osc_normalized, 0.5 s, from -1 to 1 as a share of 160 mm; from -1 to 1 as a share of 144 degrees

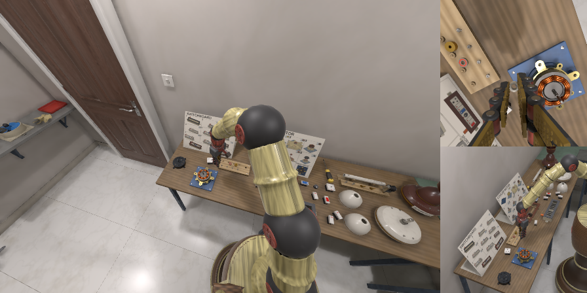R 587 251 158, 1 2 -100, -79 62 0, 11. Base. Camera 56 200 958, 64 4 -77, 7 -100 0

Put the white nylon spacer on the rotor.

[-0.200, 0.526, -0.018, -0.052, 0.036, 0.034, 1.00, 0.000, 0.000, 0.000]
